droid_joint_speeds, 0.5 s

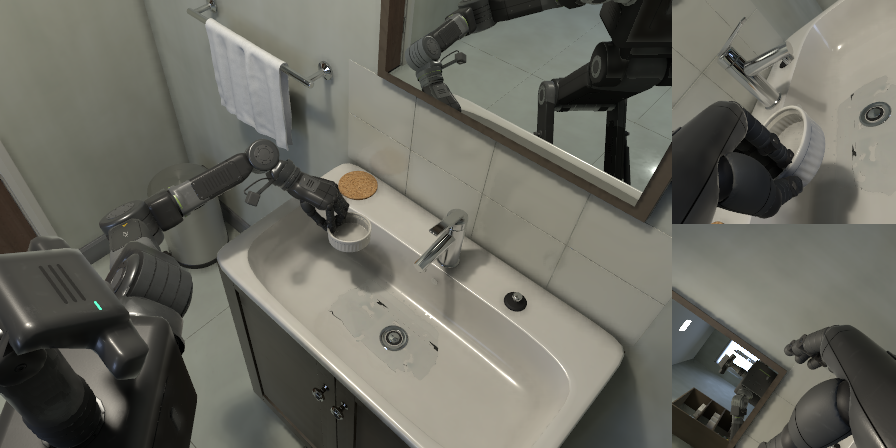R joints 36 32 -17 133 -129 41 -79, 421 -52 1249, 8 98 16, 99 -10 13, 96, tips 15 -12 123, 21 106 124, 4 106 125, -13 107 122, -28 104 102. L joints -41 48 58 91 108 -65 -65, 274 595 893, 31 -9 -95, -88 35 -32, 0, tips 16 -36 124, 22 -51 126, 3 -50 126, -12 -58 120, -27 -49 109. Torso joints 303. Camera 299 -242 1876, -1 65 -76, 100 0 -1

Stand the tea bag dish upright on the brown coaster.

[0.01, 0.00, 0.00, 0.00, 0.00, 0.00, 0.00, 0.00, 0.000, 0.000, 0.000, 0.000, 0.000, 0.000, 0.000, 0.000, 0.000, 0.000, 0.000, 0.000, 0.000, 0.000, 0.000, 0.19, 0.29, -0.01, -0.66, 0.00, -0.01, -0.33, 1.00, 0.000, 0.000, 0.000, 0.000, 0.000, 0.000, 0.000, 0.000, 0.000, 0.000, 0.000, 0.000, 0.000, 0.000, 0.000, -0.002]
